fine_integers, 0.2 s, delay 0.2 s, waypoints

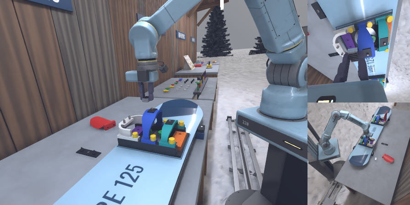R 595 -65 189, 1 0 -100, -74 67 -1, 21. Base. Camera 715 425 325, -25 -92 -30, -96 28 -7
59543,-6485,18940,-12709,28620,-146,2113,0,0,0

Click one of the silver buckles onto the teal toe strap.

55044,283,19136,-12454,28787,-79,1261,-4,2,11
